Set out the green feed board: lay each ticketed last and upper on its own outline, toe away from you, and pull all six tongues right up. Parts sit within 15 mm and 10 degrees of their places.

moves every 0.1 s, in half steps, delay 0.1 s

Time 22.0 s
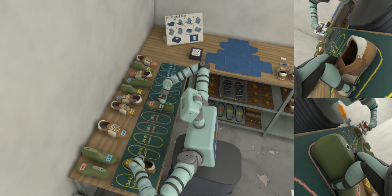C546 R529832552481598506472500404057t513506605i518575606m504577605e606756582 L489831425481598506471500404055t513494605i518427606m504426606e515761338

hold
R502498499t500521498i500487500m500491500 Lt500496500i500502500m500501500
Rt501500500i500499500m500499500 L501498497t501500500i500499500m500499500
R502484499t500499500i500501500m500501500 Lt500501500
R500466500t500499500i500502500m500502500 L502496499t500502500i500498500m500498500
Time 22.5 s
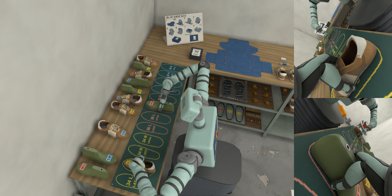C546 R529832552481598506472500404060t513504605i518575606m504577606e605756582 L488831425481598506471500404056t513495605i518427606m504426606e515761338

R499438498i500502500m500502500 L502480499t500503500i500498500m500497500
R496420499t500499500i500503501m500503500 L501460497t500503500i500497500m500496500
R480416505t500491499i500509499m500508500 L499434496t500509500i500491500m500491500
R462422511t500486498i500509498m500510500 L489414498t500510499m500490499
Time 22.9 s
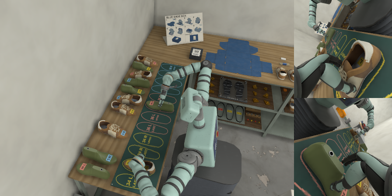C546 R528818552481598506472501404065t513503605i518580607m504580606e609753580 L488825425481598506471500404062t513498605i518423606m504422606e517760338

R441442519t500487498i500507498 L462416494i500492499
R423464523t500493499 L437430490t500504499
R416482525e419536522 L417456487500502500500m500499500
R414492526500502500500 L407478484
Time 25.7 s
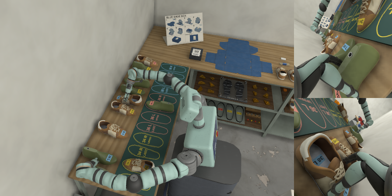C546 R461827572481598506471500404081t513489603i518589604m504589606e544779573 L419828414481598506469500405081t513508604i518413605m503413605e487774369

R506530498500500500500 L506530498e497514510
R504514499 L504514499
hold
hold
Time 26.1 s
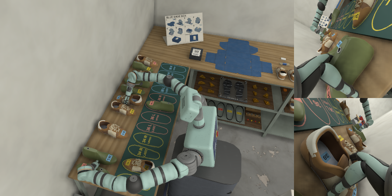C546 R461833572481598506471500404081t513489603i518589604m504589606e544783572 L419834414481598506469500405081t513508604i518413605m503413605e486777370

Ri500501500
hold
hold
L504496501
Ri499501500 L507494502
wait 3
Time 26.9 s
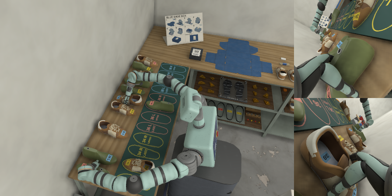C546 R461833572481598506471500404081t513489603i517589604m504589606e544783572 L419833415481598506469500405081t513508604i518413605m503413605e487777369

Ri501500500
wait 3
R504498499t500503501i500494501m500498500 L504498499t500495500i500504500m500503500
R504500499t500508501i500488501m500492499 L504500499t500490500i500510500m500508500
Rt500511501i500485501m500489500 Lt500487500i500513500m500512500
Rt500499499i500499500m500493500 Lt499487500i500512500m500512500
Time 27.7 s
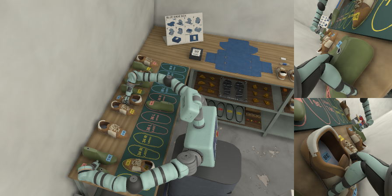C546 R461833572481598506471500404080t512491604i518583605m504585605e544783572 L419834414481598506469500405068t513501604i518421605m504419605e487777369

Rt500508502i499498501m500502500 Lt499494500i500499500m500511500
Rt500512503i499495501m500501500 Lt500491501i500505501m500501500
Rt500513503 Lt501475498i499516500m500506500
R503494497i500492501m500496500 L503494501t503460491i499526497m500511498
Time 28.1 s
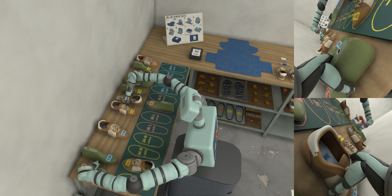C546 R461833572481598506471500404078t512494604i518583605m504585605e544783572 L419834415481598506469500405060t513496605i518425606m503423606e487777369

R503488497 L503486501t503457489i499528496m500515498
R504474499 L504470501i499529495
R506446500 L506436500
R510422499 L511410500t503459488
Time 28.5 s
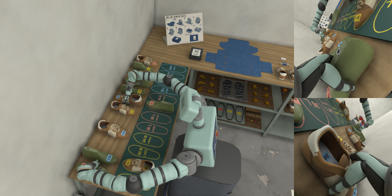C546 R461830572482598506471500404075t513495605i518582605m504583605e544782573 L419830415481598506469500405057t513494605i517425605m503424605e487776369

R524410496 L530396506
R540414494 L551404512
R563432493 L575430520500498500500
R582454492 L592458527
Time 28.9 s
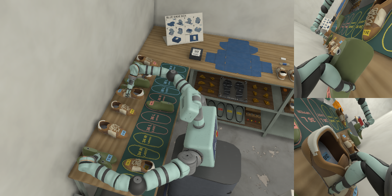C546 R465814571481598506471501404073t513496605i518581605m504583605e549773576 L425812416480598506469499405057t514494605i517425605m503424605e491766364

R593474493e588476535 L602478530t502462490i500526496m501514498
R597488492 L606490531t501464491i500525497m501513498
R600496490 L608494530t501465492i500524497m501512498
R600498490 L606496531501498497500t501466493i499523498
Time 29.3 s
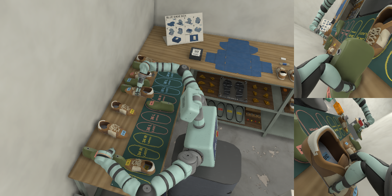C546 R484807570481598507470501404071t513497605i518580605m504582605e570767584 L445807422480598505470499405057t513494605i518425605m503424605e501761351

R599498491 L604496531
R599500491497498499500 L606496531t501467493i499522497
R599498491 L606496531502500499500t501466493i499523497
R598498489 L604496529
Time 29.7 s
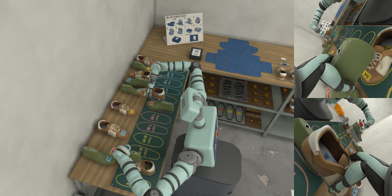C546 R508807567481598506471500404070t513498605i518580605m504582605e591761586 L471807430480598505471499404057t513494605i518425605m504424605e508758345

R590498490 L598496527
R580498493i500494501m500498501 L590496526501498497500e506488500
R562498495 L569496520
R543498496 L549496513
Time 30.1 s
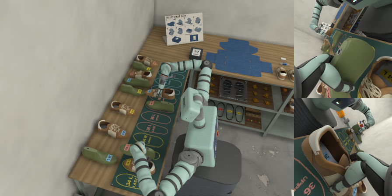C546 R527807565481598506471500404069t513498605i518579606m504581606e609752580 L491807436480598505472500404057t513494605i518425605m504424605e512756342

R522498496 L525496506
hold
hold
hold
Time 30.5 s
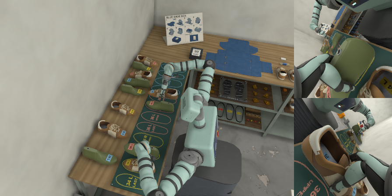C546 R530808565481598505471500404068t513499605i518578606m504581606e614750577 L495807437481598506472500404057t513495605i518425605m504424605e512755342

hold
L504494499
hold
L502496499
hold
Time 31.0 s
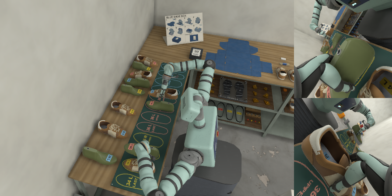C546 R530808565481598505471500404068t513499605i518578606m504580606e614750577 L496807437481598506472500404057t513495605i518425605m504424605e512755342

R502496499t499505500m500500499
Lt503466493
hold
Rt500506500i500495500 B500497500
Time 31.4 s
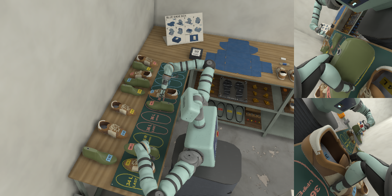C546 R530808565481598505471500404067t512499605i518578606m504580605e613750578 L495808437481598506472500404057t513495605i518425605m504424605e512755342

Lt502463492i499525497 B500488500
Ri499494500m500499500 L504494501t502461490i499526496m500513498 B500476500
Rt501507500m500498500 B500464500
B500454500
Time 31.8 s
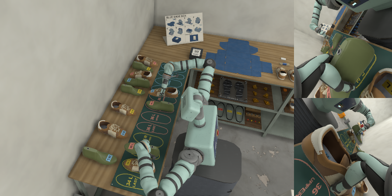C546 R531807569481598506471501404066t512500605i518578606m504580605e615750583 L497808440481598507472501404057t514495605i518425605m504424605e514755347

Ri500493500m500498500 B500446500
Lt502463491i499525497 B500440500
Rt500508500i500493500m500498500 Lt502464492i499524497m500512499 B501437500
B501438500
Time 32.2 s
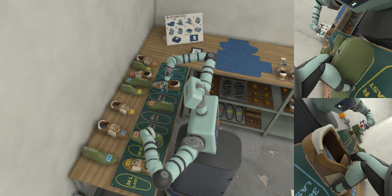C546 R538808592481598505471500404065t512500604i518576605m504579605e621750605 L504808464481598506472500404057t514494605i518425605m503424605e520755369

Lt501465493i500523498m501511499 B500440500
B500445500
B500453500
B500464500
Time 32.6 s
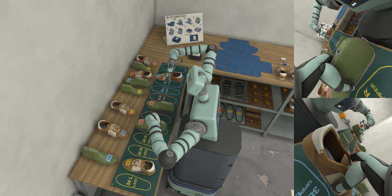C546 R546808618481598505471499404063t512501604i518576605m504578605e629750630 L511808490481598506472500404057t514494605i518425605m504424605e528755395

Lt502463491i498525496m500513498 B500475500
Rt500509500i500492500m500497500 Lt502459489i498527496m500514498 B500487500
L499496492i499528496m500515498
Lt503458489
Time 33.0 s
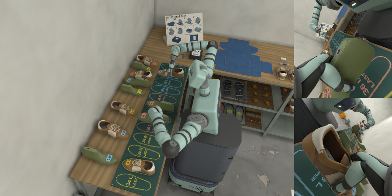C546 R549808630481598505471499404062t512502604i518576605m504578605e632750641 L514808501481598505472500404057t513494605i518425605m504424605e532756406

hold
hold
Lt503460490i498526496m500514498
Lt502462490i498525496m500513498
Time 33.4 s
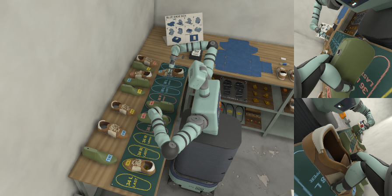C546 R549807628481598506471500404061t512502604i518575605m504577605e632750641 L514808500481598506472501404057t513494605i519426605m504424605e531755406

Lt502463492i499524497
hold
Rt501508500i499493500 Lt502465492i499523497m500512498
hold
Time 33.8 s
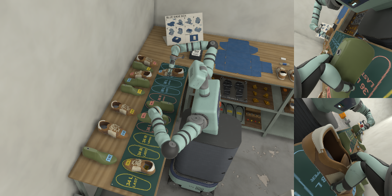C546 R549808629481598505471500404060t512503604i518574605m504577605e632750641 L514808501481598506472500404057t513495605i518426605m504424605e531755406

R502510499500502500500 L504508499t502466493m500511499
R500530500 L504528499t503463492i499524497m500512499
R500550500500504500500 L502548499t503461490i499526496m501513498
R498564501 L502564499
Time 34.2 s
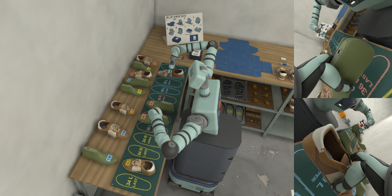C546 R549810629481598505471500404059t512503604i518574605m504577605e631750642 L514810501481598506472500404057t513495605i518425605m503424605e530757406

R500564500 L504566499500498500500t502463491i500525497
R502556499501502502500 L504556501
R504542499 L504540501t502464492i499523497m500512499
R504530499t501509500i500492500m499497500 L504528499
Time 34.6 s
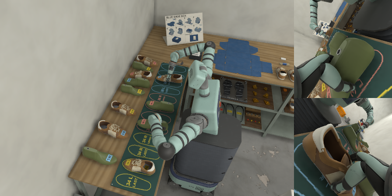C546 R548824629481598506469500405059t513503604i518574605m504576605e628753644 L514825501482598506473500404057t514495605i518426605m504424605e526762408

R504516499502500499500 L503516497t501465493m500511499
hold
R501498497
Lt502463491i500525497m500513498
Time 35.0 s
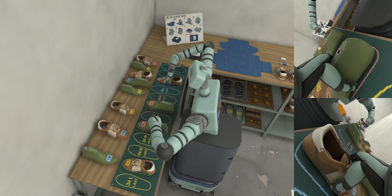C546 R548830629481598506468500405058t513504604i518573605m503575605e626754645 L514831501481598506473500404057t513495605i517425605m503424605e525764408

Lt502460489i500526496
Lt502459489i499527496m501514498
Lt502458489i499528496
Rt499509500m500498500 L500494500
Lt502460489i499527496
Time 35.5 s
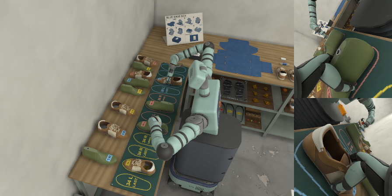C546 R548831629481598507468500405057t513504604i518573605m503575605e626754645 L514831501481598505473500404057t513494605i518426605m504424605e525764408

Lt503462491i499525497m500513499
Lt503464492i499524497m500512499
Lt503465492i499523497
Rt500506500i500495500m500499500 L502498499t501475497i499516499m500508499
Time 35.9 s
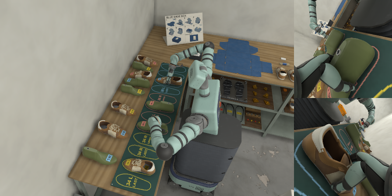C546 R548831629481598507468500405057t512504604i518573605m503575605e626754645 L514831501481598505473500404057t513494605i519426605m504424606e525764408

R502498499t500502500i500499500 L502500499t500493500i500505500m500502500
Rt500499500i500501500m500501500 L502494499t500501500i500499500m500499500
Rt500498500i500502500m500502500 L504478499t500501500i500499500m500499500
R502492499t500498500i500502500m500503500 L504460499t500501500i500498500m500498500
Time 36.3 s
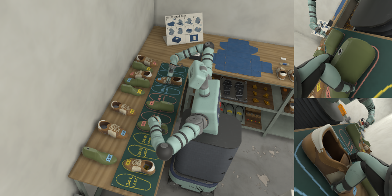C546 R548831629481598507468500405058t512503604i518573605m503575605e626754645 L514831501481598505473500404060t513497605i519425605m504423606e525764408

R504478499t500498500i500502500m500503500 L500438500t500502500i500497500m500497500
R501458497t500494500i500506500m500506500 L491420505t500509499i500492500m500492500e510468503
R495432498t501490500i500512500m500511500 L477418519501500502500t500511499i499489499m500489500
R487416498t501490500i500509500m500510500 L461430533t500511499i499491499
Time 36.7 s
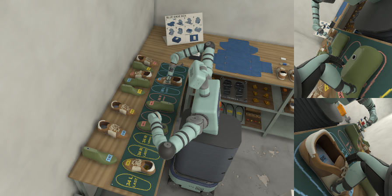C546 R548828629481598507468500405064t512501604i518576605m503578605e627753644 L514821501481598505473500404064t513498605i519422605m504421606e527759408

R462418494i500506499m500506500 L445452543501502504500t500506499
R438432492 L433472551t500502500
R419458488 L426488556501500504500i500501500m500500499
R409478488 L427496557502500506500t500499500m500502499
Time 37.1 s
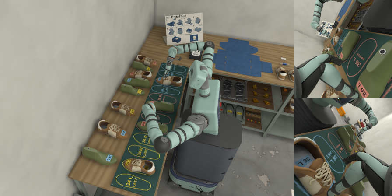C546 R540810628481598507468501405081t513491604i518585605m503589606e624754645 L502808511479598506472500404081t513510603i518411604m504411606e519757416

R404490487e405544520 L427498557503502508500i500501500
R404494485499498503500i500504499 L428496555
R404496485 L427496553502500506500
R404498485 L428498555502500506500
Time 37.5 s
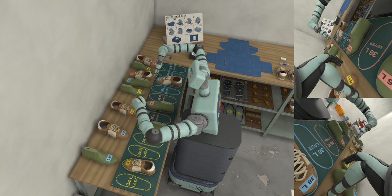C546 R519807626482598506469500405081t513490603i518585606m503589606e604763650 L485807524477597507471500404081t513508604i518413604m504413605e509759430

R404498485 L428498555502500506500
R406498484 L427498553503502508500
R412498486 L434498548
R424498489 L445500543500500506500
